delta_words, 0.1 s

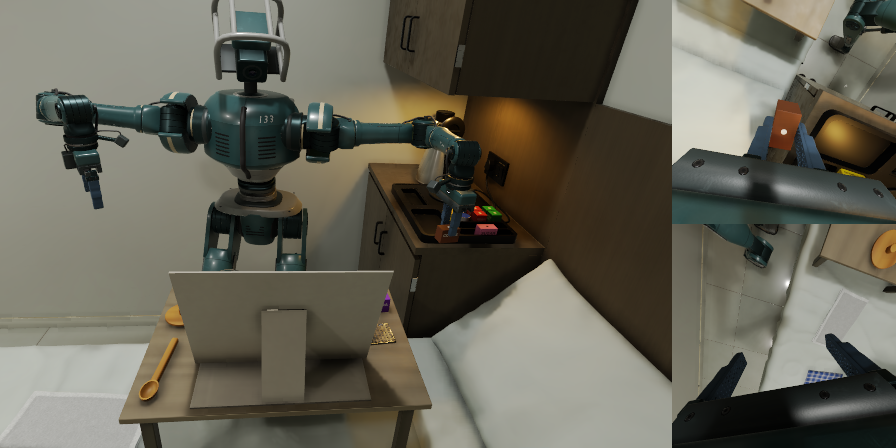R -573 437 946, 0 100 0, 60 0 -80, 110. L 337 487 983, 0 100 2, -28 -2 96, 30. Base. Camera 1494, 3 45 89, 100 -7 0

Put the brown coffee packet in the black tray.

R right 0 tipaway 0 L right 52 up 9 away 31 cw 3 close 1
